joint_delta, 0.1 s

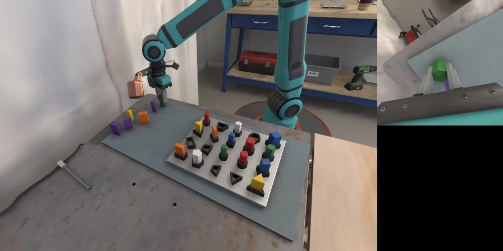R joints 42 8 110 0 62 -33, 531 -426 779, 0 0 -100, 15 99 0, 27. Camera 1021 135 1244, -58 -49 -65, -61 79 -6

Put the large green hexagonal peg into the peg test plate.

R501489479500533499473
